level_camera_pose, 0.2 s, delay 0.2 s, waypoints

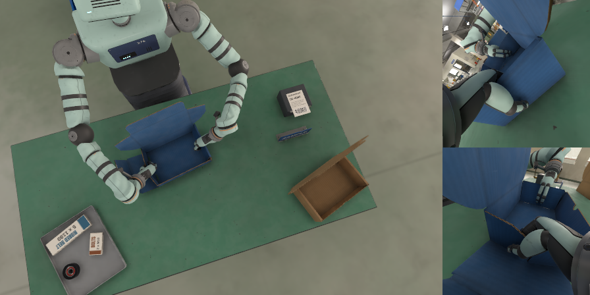R -321 1231 238, -27 82 51, 91 5 40, 0, tips 12 32 104, 16 43 106, 4 42 104. L -82 1230 321, -10 99 -5, 88 11 47, 19, tips 15 -23 104, 22 -54 105, 5 -55 103. Base. Camera 1259, 0 97 25, 100 0 0
R420808309473582551591505540000t500500500i500500500m500500500 L479807330490599495588511547019t500500500i500500500m500500500 B500500500

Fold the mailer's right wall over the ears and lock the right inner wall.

R419812310476587544591505540000t500508497i501494498m500498500 L479806330479597489586524546046t498514501i500485500m499483502
